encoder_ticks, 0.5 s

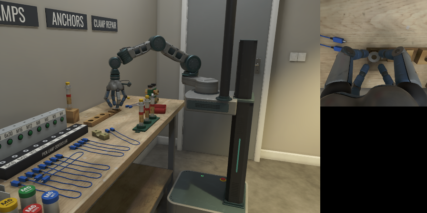R joints 38 -72 54 67 0 59 -11, 601 180 46, 0 0 -100, 70 71 0, 44, tips 0 -31 157, 31 0 158, 0 31 157, -31 0 157. Torso joints 587. Base. Camera -161 1585 452, 30 -92 -26, -95 -32 1
2476,1226,2661,2811,2052,2720,1922,44,0,-31,157,31,0,158,0,31,157,-31,0,157,587,0,0,2048

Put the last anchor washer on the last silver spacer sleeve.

2476,1225,2665,2814,2052,2713,1918,43,0,-31,157,29,0,157,0,30,157,-30,0,157,587,0,0,2048
